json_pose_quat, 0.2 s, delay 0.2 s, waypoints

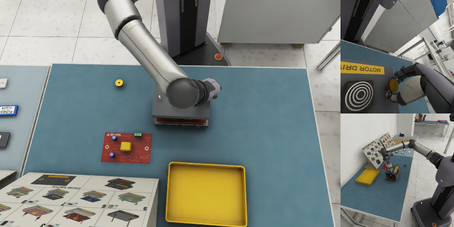R 483 -267 123, 0 -1 -100, -21 98 -1, 24, tips 12 20 104, 20 57 105, 5 56 105, -8 36 46. Base. Camera 717 -472 775, -34 13 -93, 47 88 -5
{"arm": {"position": [0.483, -0.267, 0.123], "rotation": [0.000, 0.107, -0.994, 0.004], "gripper": 0.024, "thumb": [0.012, 0.020, 0.104], "index": [0.020, 0.057, 0.105], "middle": [0.005, 0.056, 0.105], "ring": [-0.008, 0.036, 0.046]}, "base": [0.000, 0.000, 0.000]}

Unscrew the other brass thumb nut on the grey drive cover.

{"arm": {"position": [0.483, -0.266, 0.123], "rotation": [0.001, -0.379, -0.926, 0.002], "gripper": 0.033, "thumb": [0.013, 0.016, 0.104], "index": [0.020, 0.062, 0.105], "middle": [0.005, 0.063, 0.105], "ring": [-0.008, 0.034, 0.052]}}
